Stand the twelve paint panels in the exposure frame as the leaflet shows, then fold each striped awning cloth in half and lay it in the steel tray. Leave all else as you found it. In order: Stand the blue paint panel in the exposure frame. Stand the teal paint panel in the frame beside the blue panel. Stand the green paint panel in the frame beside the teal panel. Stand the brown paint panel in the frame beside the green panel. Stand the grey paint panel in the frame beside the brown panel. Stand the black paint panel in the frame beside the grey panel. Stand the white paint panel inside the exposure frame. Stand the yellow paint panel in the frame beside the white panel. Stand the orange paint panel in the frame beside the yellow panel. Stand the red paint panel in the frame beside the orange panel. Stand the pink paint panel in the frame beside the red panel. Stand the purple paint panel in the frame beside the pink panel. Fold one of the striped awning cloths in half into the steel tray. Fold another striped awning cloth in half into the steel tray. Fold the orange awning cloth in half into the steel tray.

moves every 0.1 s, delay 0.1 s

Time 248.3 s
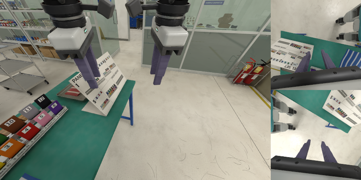C541 R518551326498599514491486599046e588487282 L464551321499599514509514401046e403492274 E495542

B500500576
B500500578
B500500580
B500501582
B500501583
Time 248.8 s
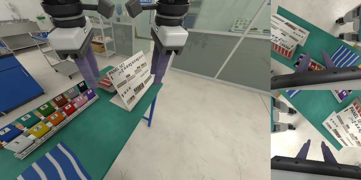C541 R518551326498599513491486599046e589487281 L464551321499599514509514401046e404492274 E495542

L499500499 B500500583
B500499583
B500500583
B500500582
B500500580
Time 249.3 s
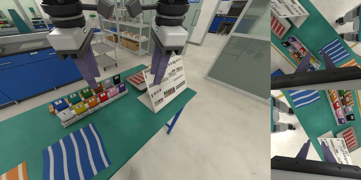C541 R518551326498599513491486599046e589487282 L464551321499599514509514401046e403493274 E495542

B500500578
B500500575
B500500571
B500500568
B500500564
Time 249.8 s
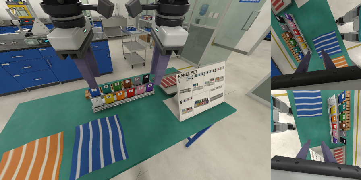C541 R518551326498599513491486599046e588487282 L464551321499599514509514401046e403492274 E495542

L501500500 B500500559
B500500554
R501500500500500500500 B500500549
B500500544
B500500538
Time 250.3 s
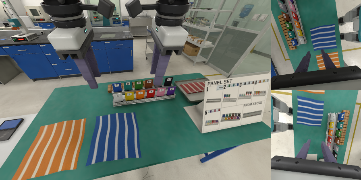C541 R518551326498599513491486599046e588487283 L464551321499599514509514401046e403492273 E495542

B500500532
L501500501 B500500525
B500500518
B500500512
R501500500 L501500500
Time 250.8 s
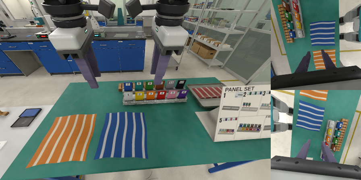C541 R518551326498599513491486599046e587487284 L464551321499599514509514401046e402492272 E495542

hold
hold
hold
hold
E500501
E506511
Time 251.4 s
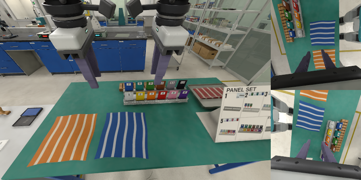C541 R518551326498599514491486599046e587487284 L464551321499599514509514401046e402492272 E495542

E514529
E521542
E519538
hold
hold
